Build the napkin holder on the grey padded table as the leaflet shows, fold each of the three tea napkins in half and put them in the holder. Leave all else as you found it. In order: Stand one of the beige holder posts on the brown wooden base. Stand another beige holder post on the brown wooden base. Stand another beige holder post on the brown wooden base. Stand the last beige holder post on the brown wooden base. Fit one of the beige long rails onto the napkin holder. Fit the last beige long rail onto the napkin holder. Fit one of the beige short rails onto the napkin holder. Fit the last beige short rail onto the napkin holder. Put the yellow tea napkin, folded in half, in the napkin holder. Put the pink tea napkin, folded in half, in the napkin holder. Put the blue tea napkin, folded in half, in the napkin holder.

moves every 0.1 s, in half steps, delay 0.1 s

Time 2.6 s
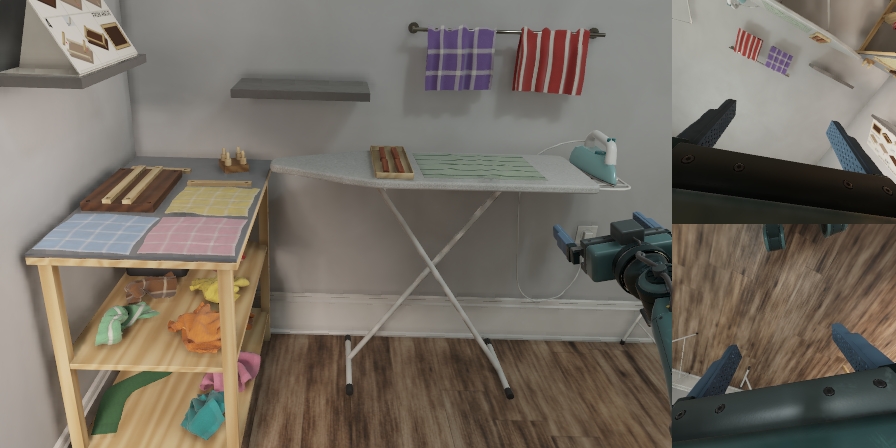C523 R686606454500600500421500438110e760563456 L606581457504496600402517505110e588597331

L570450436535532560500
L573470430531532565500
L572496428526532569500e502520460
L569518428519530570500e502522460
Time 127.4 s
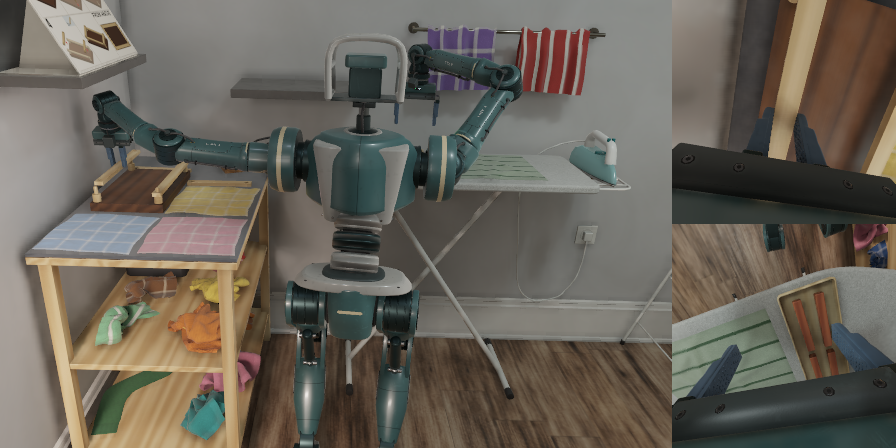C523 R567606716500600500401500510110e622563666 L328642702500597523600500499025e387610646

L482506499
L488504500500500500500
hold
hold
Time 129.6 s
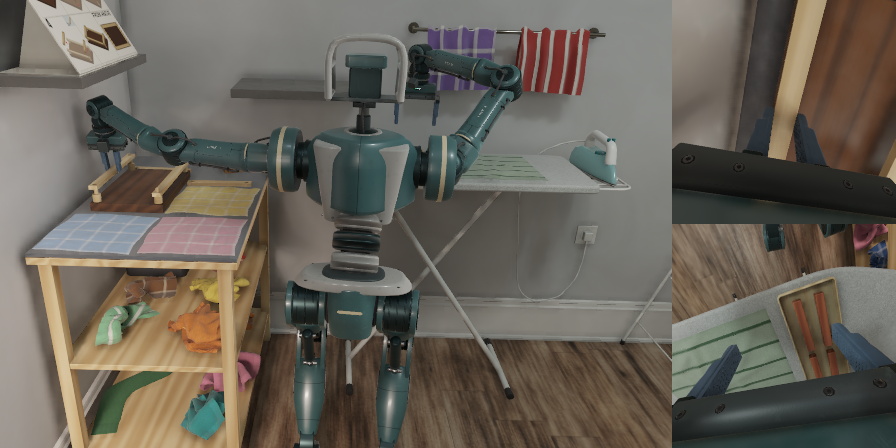C523 R567606716500600500401500510110e622563666 L324646702500597523600500499025e388613655

L500508500
L500508500
L498506499
L498506499
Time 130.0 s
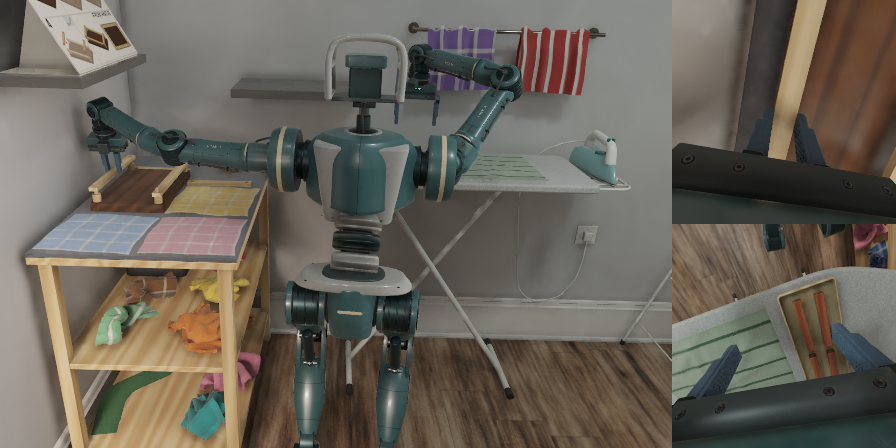C523 R567606716500600500401500510110e622563666 L324648702500597523600500499025e388613654

L500506500
L498506499
L498508499
L498508499
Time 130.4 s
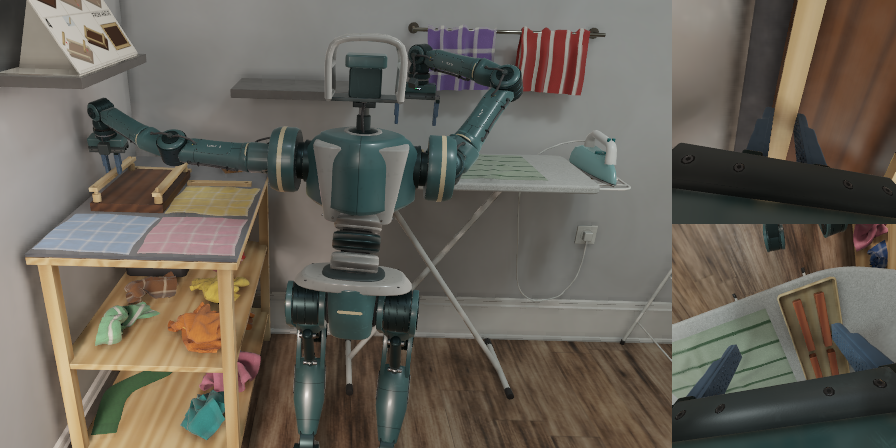C523 R567606716500600500401500510110e622563666 L325648702500597522600500499025e388613653

L498508499
L498510499
L498510499
L498512499
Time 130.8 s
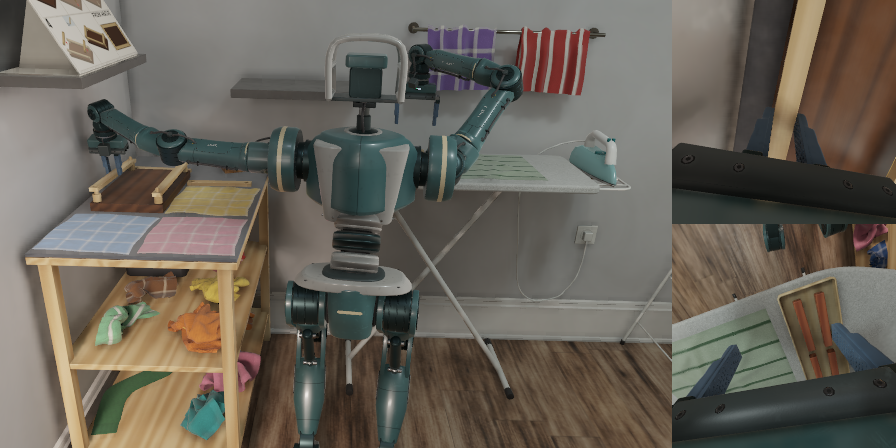C523 R567606716500600500401500510110e622563666 L325649702500597523600500499025e388612652

L496514498
L496516500
L497518501
L497520501
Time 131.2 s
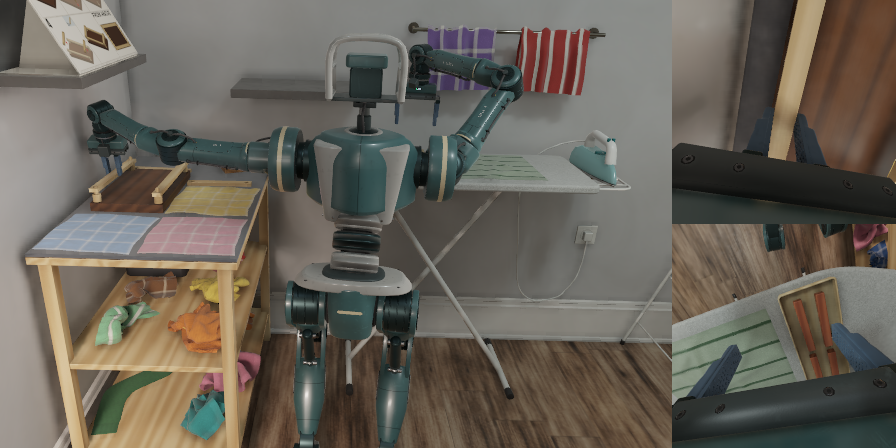C523 R567606715500600500401500510110e622563666 L325650702500597524600500499025e388612651

L496520498
L496522498
L496524500
L496526500
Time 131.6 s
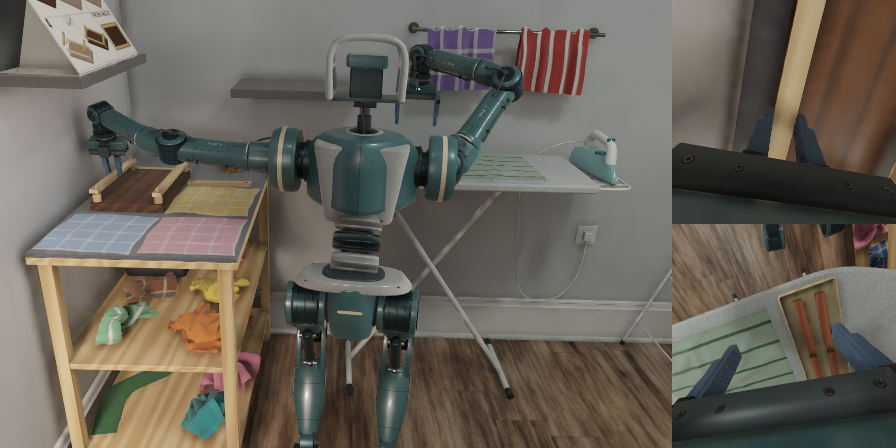C523 R568606715500600500401500510110e622563666 L325650702500597525600500499025e387611650

L496524500
L497524501
L497526501
L497528501
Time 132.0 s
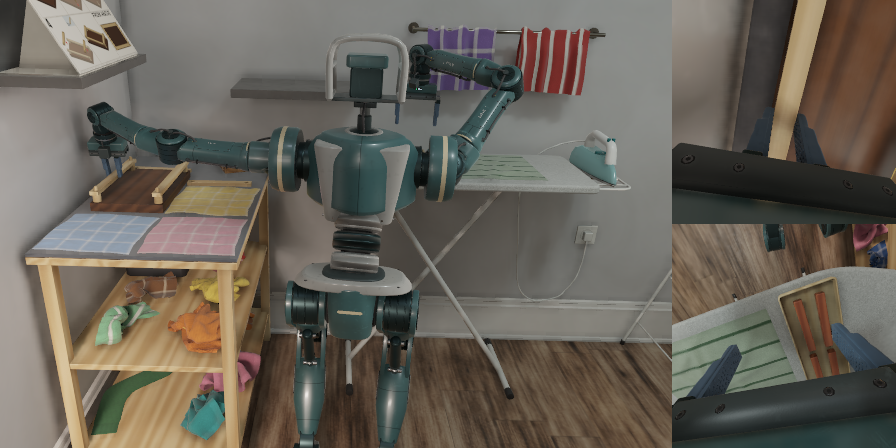C523 R568606715500600500401500510110e622563666 L325651702500597525600500499025e387611649

hold
hold
L496530500
L496532500
hold
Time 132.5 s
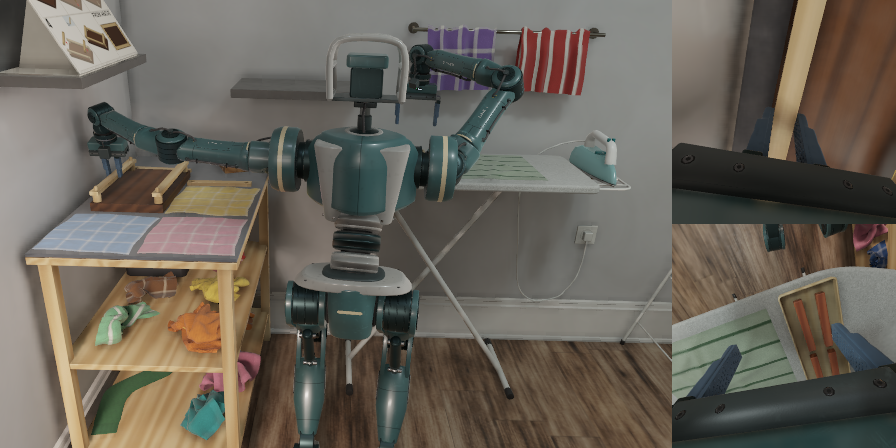C523 R568606715500600500401500510110e622563666 L325651702500597525600501499025e387611649

hold
L497524501
L497516501
L497508501
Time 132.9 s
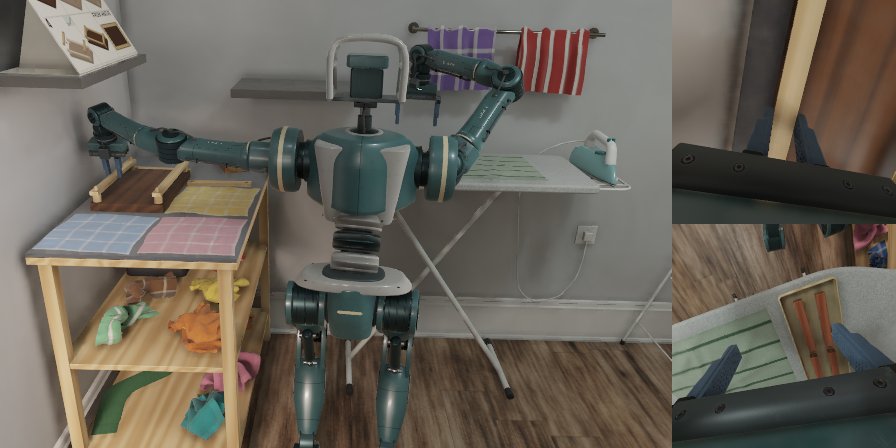C523 R568606715500600500401500510110e622563666 L325651702500597525600500499025e387611649

L497504501
L497500501
L497496501
L497494501
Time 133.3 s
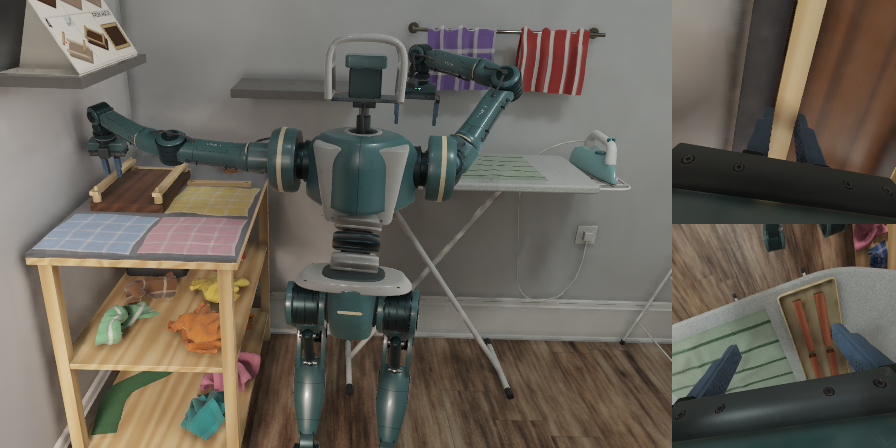C523 R567606716500600500401500510110e622563666 L325651702501597523600499499025e387612651

L500494500
L500494500
hold
hold
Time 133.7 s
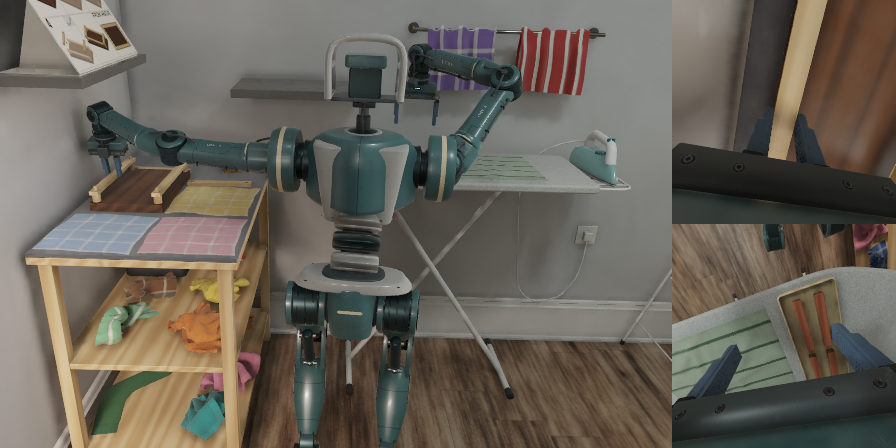C523 R567606716500600500401500510110e622563666 L324650702501597523600500499025e388612652

hold
hold
L500502500
L503506499
L502508501
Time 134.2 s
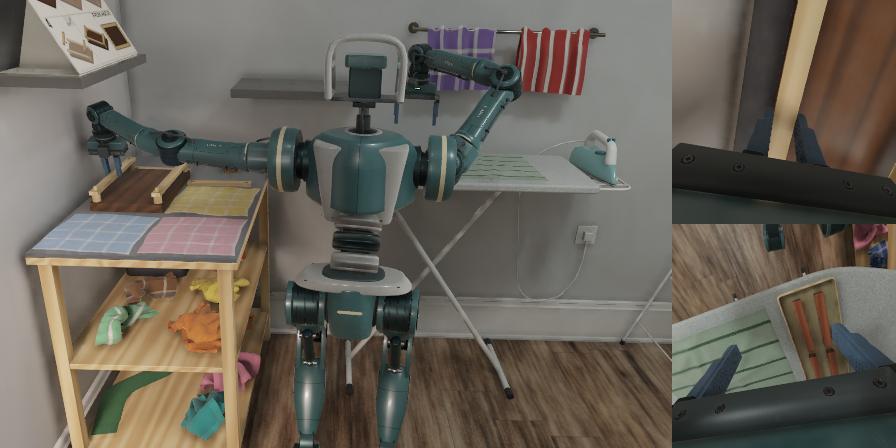C523 R567606716500600500401500510110e622563666 L324651702500597523600500499025e388612652

L500510500
L500512500
L498514499
L498516499
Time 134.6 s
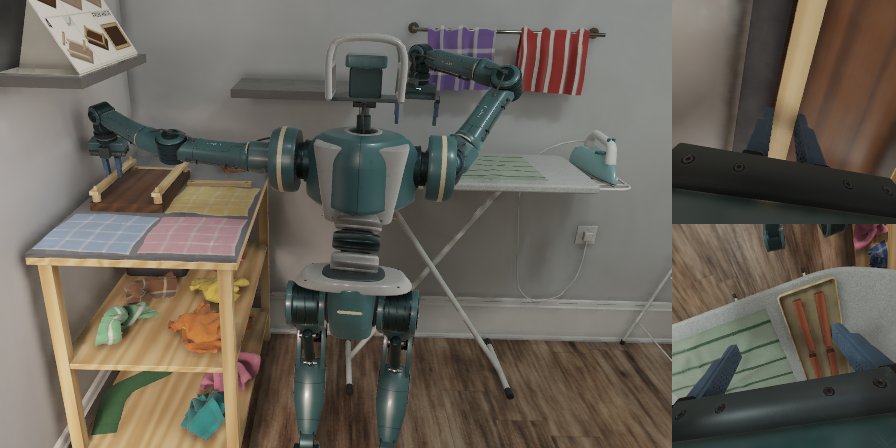C523 R567606716500600500401500510110e622563666 L325651702500597523600501499025e387611650

hold
hold
L498510499496498498519
L498506499
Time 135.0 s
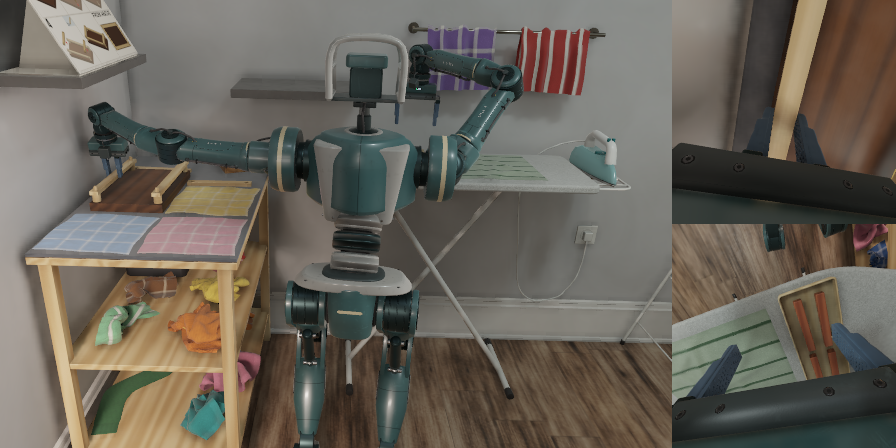C523 R567606716500600500401500510110e622563666 L325651702500597524600501499025e387611649

L499500502
L502492501
L502490501
L500486500
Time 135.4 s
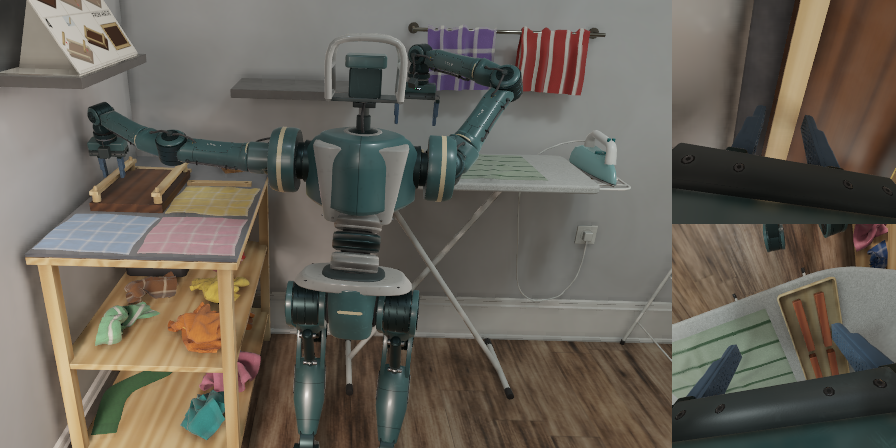C523 R567606716500600500401500510110e622563666 L325651702500597522600500500044e388612651

L500478500
L503472499
L509474500
L512478500
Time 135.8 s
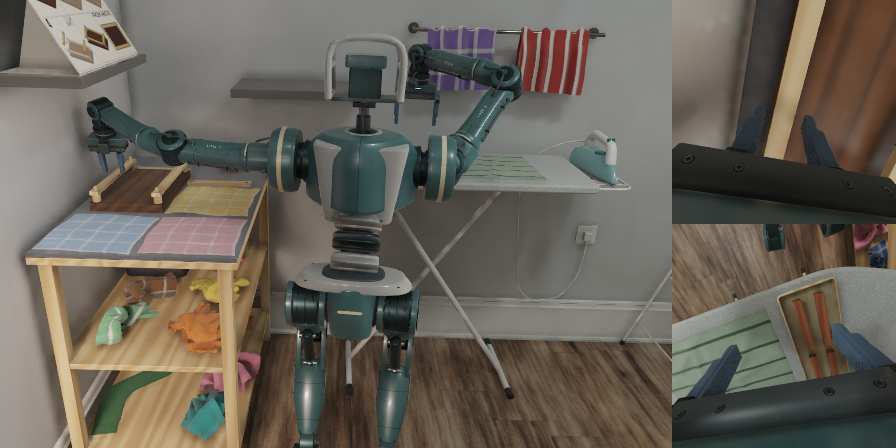C523 R567606716500600500401500510110e622563666 L325647702500597522600500500044e388613653

L508488498
L504496500
hold
hold
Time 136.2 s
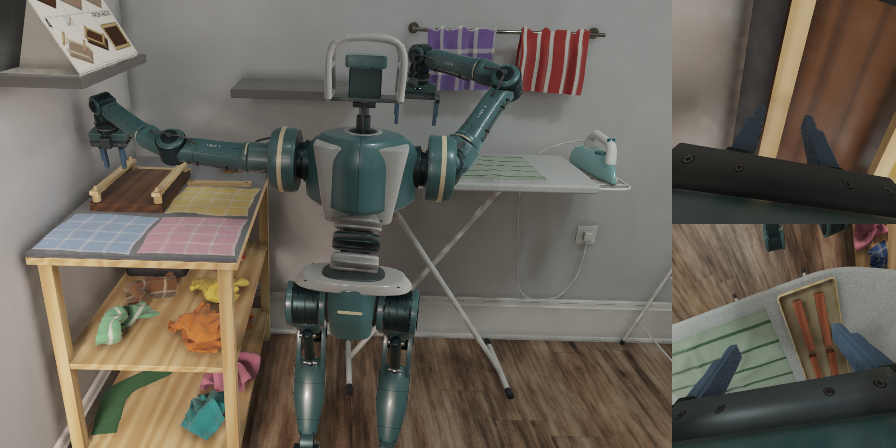C523 R567606716500600500401500510110e622563666 L327644702500597522600500500044e388611651

L503498506502498501500
L512496516502494501500
L525492525502488501500
L535488535502482501500
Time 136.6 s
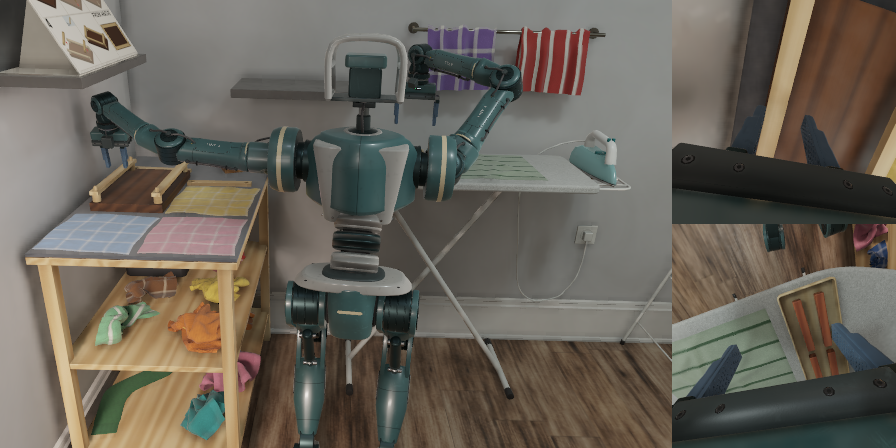C523 R567606716500600500401500510110e622563666 L328643703499597523600500502044e387611649

L545486547504478500500
L551488553504476500500
L545490552504474500500
L531492547504472500500
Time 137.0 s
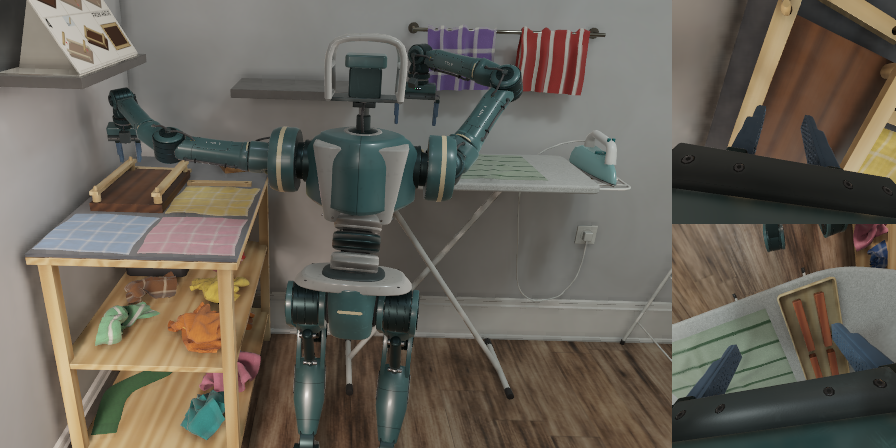C523 R567606716500600500401500510110e622563666 L337641713495597524598501518044e387608644

L520496543504470502500
L509500537504468505500
L504500534504468505500
L501500535505468503500
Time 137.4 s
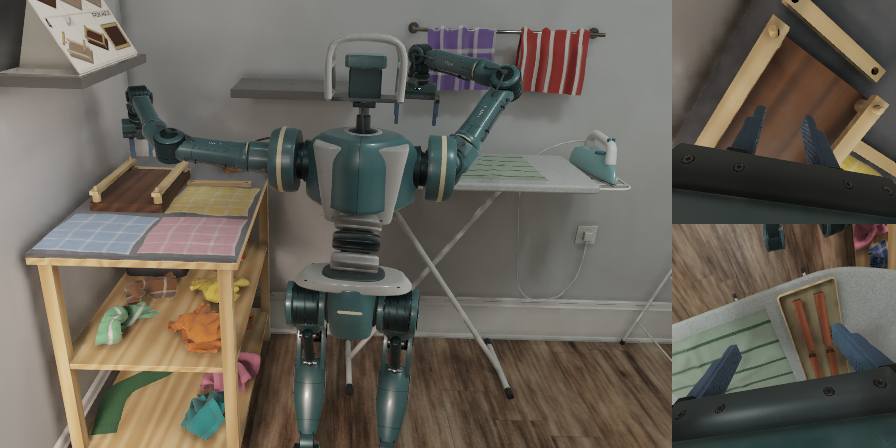C523 R567606716500600500401500510110e622563666 L342639722488596525592501539044e387610647

L503500536504470502500
L504500534503470504500
L502502533503468504500
L502502533504468505500
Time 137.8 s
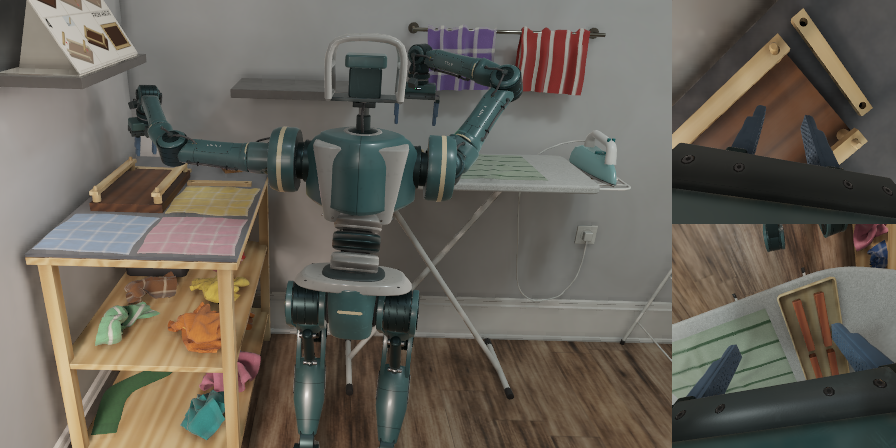C523 R567606716500600500401500510110e622563666 L343639729480595524580502559044e388613654

L504502534504470505500
L505502532503470504500
L505500532503468504500e512510541
L504500534503468504500e514504542
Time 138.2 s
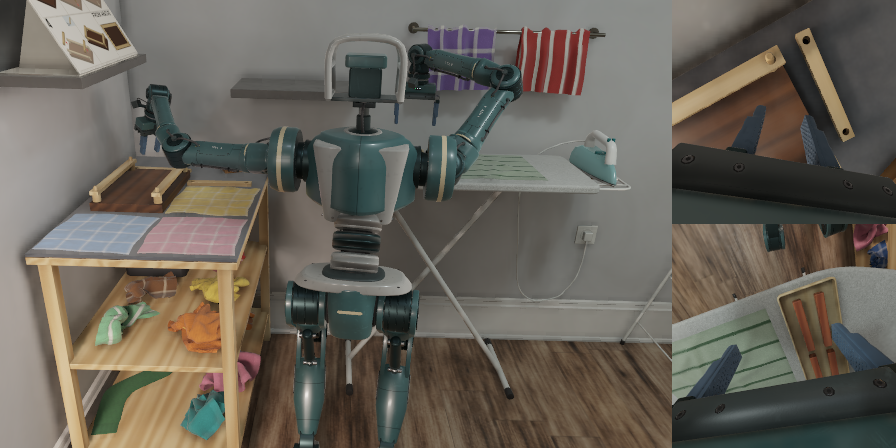C523 R567606716500600500401500510110e622563666 L344640736472594521564502577044e390617662

L503502531503470504500e515504543
L503502531503470504500
L504502534504470505500
L505502532504470505500
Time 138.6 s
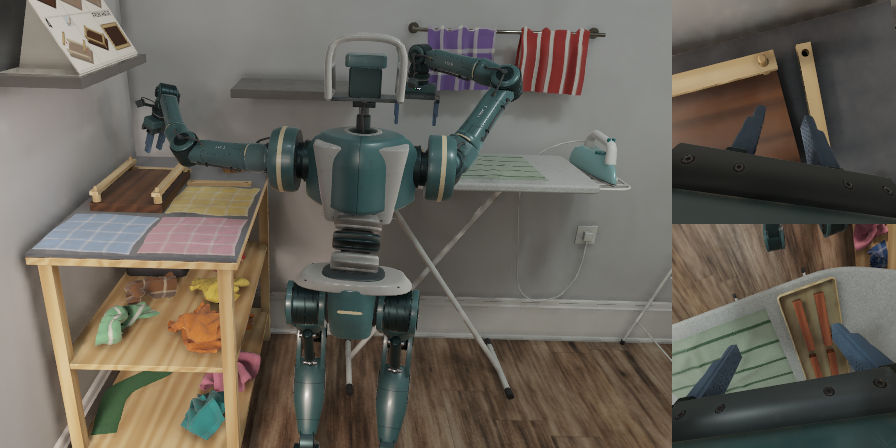C523 R567606716500600500401500510110e622563666 L345640743466593515544501590044e393618672

L503504531503470504500
L501510535503470504500
L499518536501474503500
L496524537500478504500
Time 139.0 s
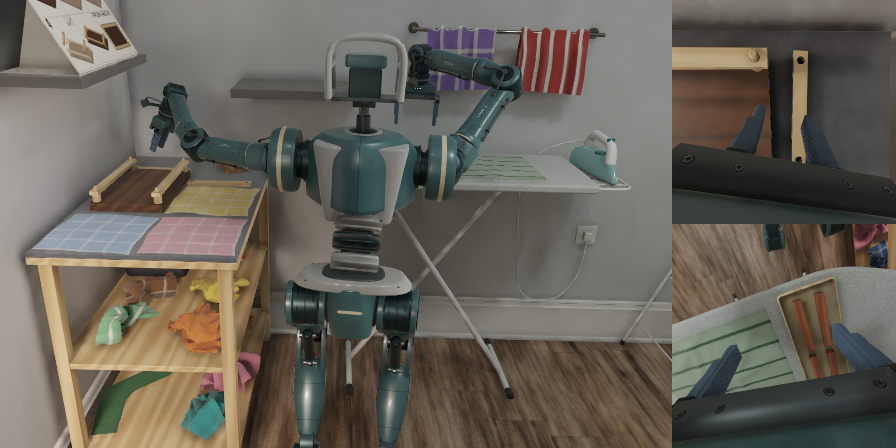C523 R567606716500600500401500510110e622563666 L346641751461592509523500597044e399618683

Re499500502 L495528534500482504500e539474549
L496530528501486503500e537470545
L496530516502490501500e526484528
L498532508e509502512
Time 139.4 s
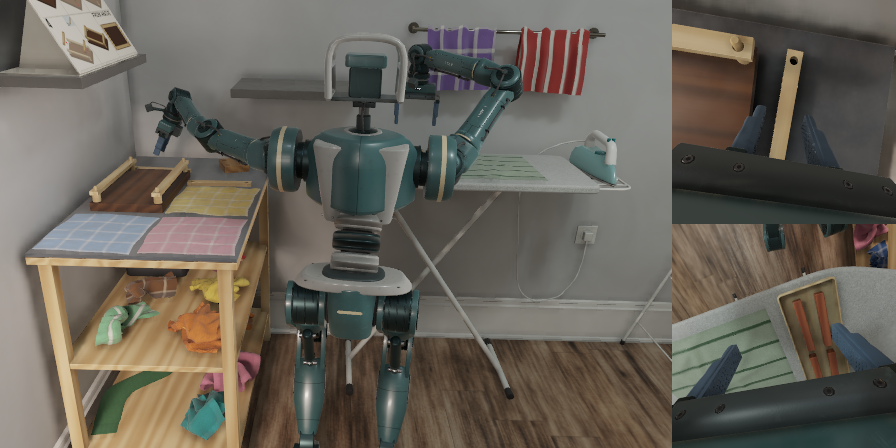C523 R567606716500600500401500510110e622563666 L345647758458591503508500600044e408612694

L496534503
L499534502500500500500
L500530500
L500526500
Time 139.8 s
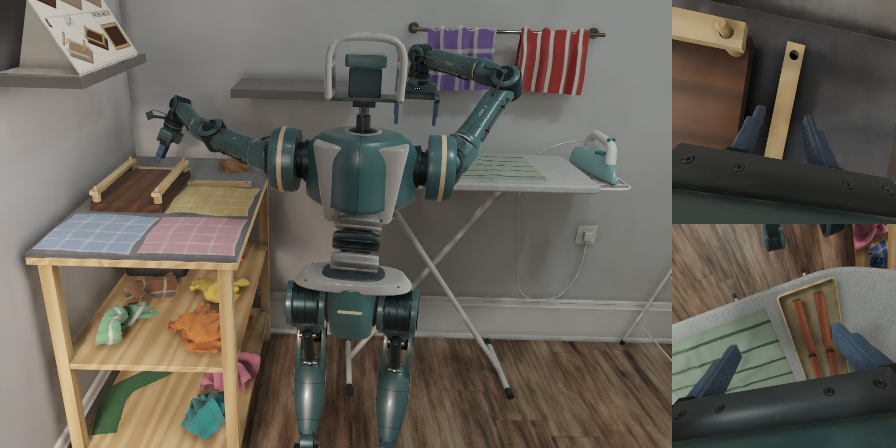C523 R567606716500600500401500510110e622563666 L345654759458591503506500600044e409614695

L498518499
L500510500
L501506498
hold
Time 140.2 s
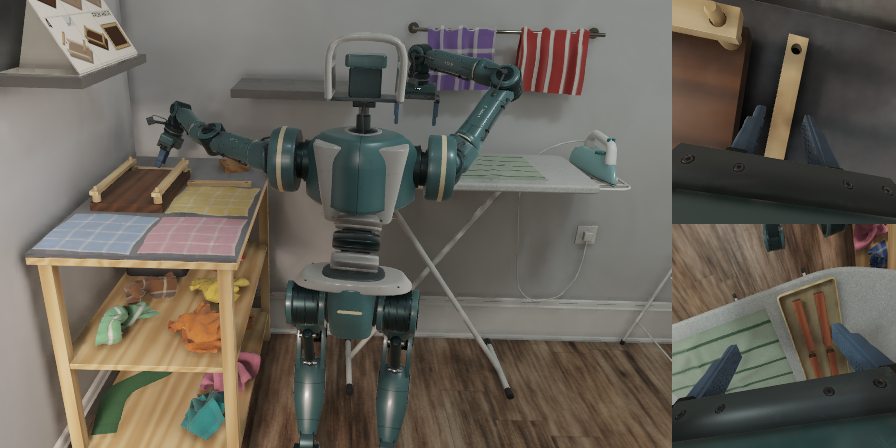C523 R567606716500600500401500510110e622563666 L345658759458591503506500600044e409616695

hold
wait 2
L500502500
L500504500
L500508500
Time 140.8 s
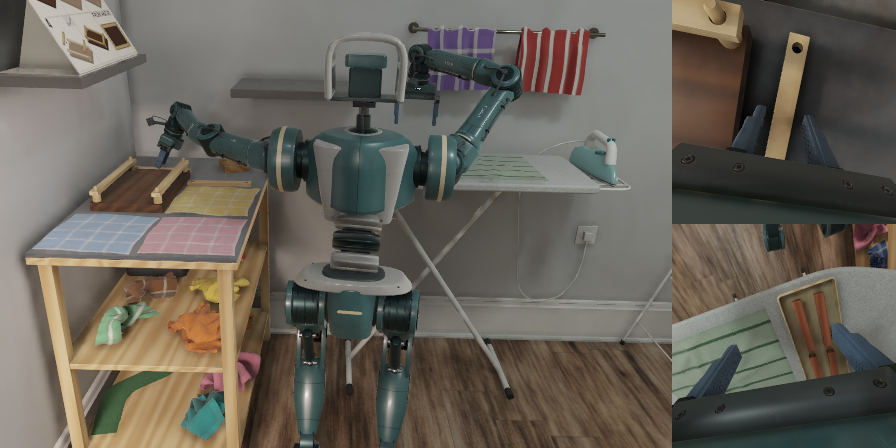C523 R567606716500600500401500510110e622563666 L345659759458591503506500600044e408617694

L500510500
L500510500
L502510501
L502512501
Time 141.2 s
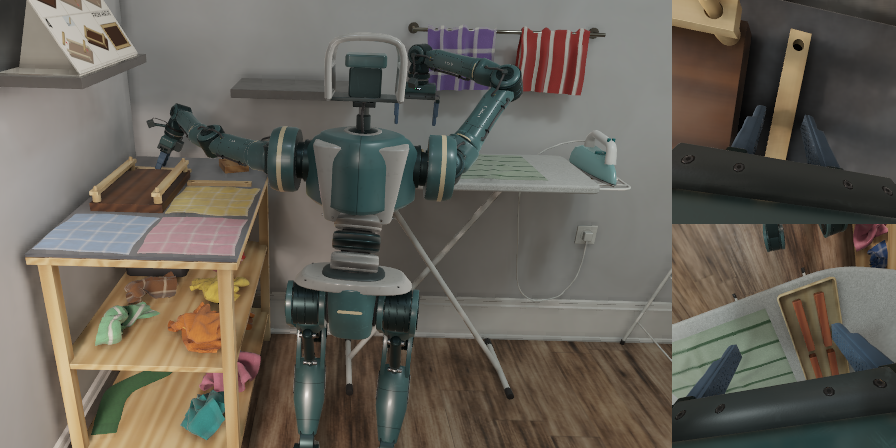C523 R567606716500600500401500510110e622563666 L345660759458591503506500600044e408618694

L499510502499498502500
L499506502
L502504501500500500500
hold
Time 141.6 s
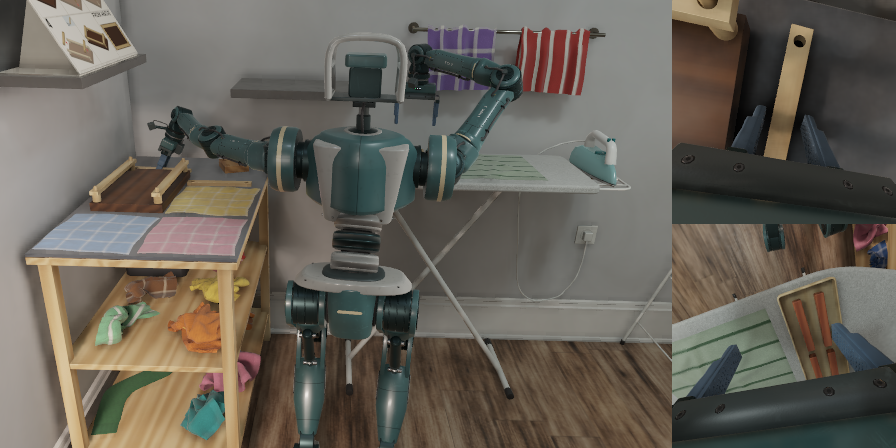C523 R567606716500600500401500510110e622563666 L345663759457590502506500600044e409619695

hold
hold
L500500500500500500467
hold
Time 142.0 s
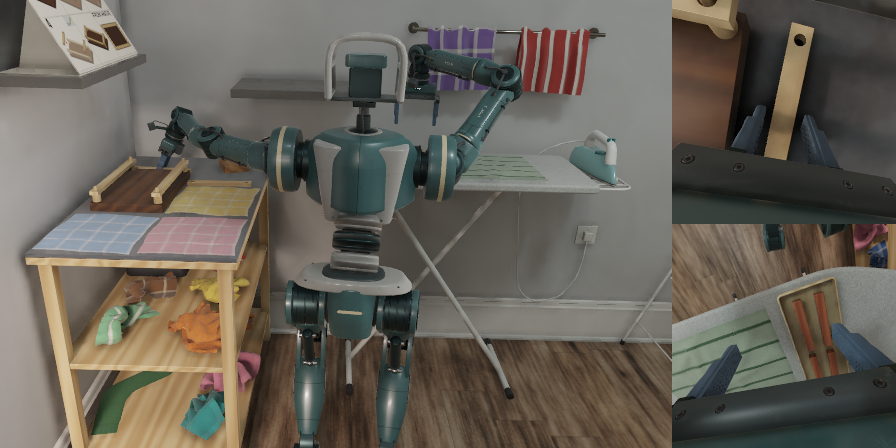C523 R567606716500600500401500510110e622563666 L345663759457590502506500600044e408619694

hold
hold
hold
hold
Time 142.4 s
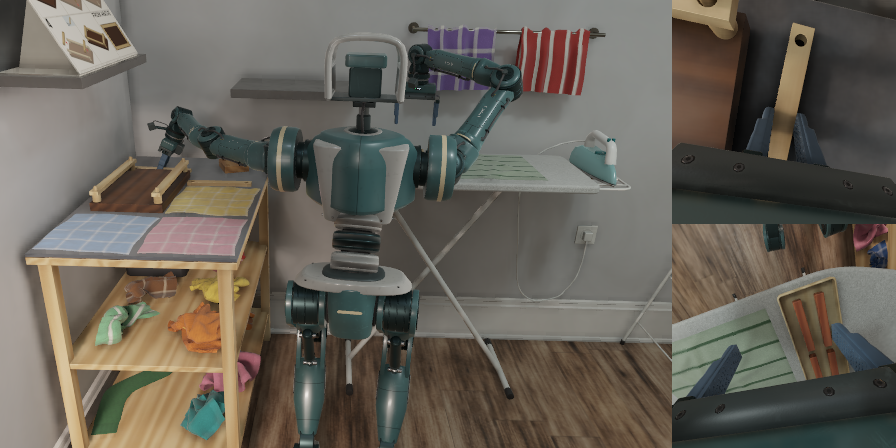C523 R567606716500600500401500510110e622563666 L345663759457590502506500600025e408619694

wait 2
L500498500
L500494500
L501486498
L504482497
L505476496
